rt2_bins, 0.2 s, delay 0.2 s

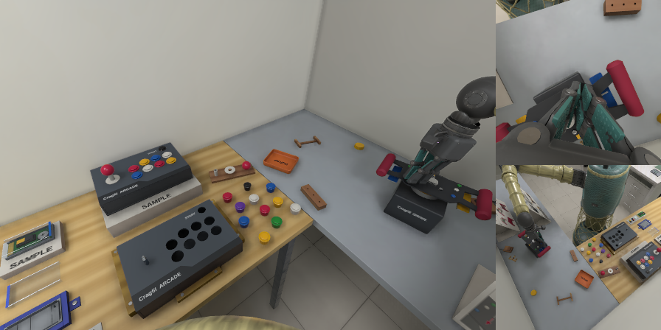R 712 -266 152, -4 11 -99, 92 38 1, 6. Base. Camera 130 28 575, 72 26 -65, 34 -94 0

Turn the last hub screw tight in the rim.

0 133 127 128 128 128 58 247 128 128 128
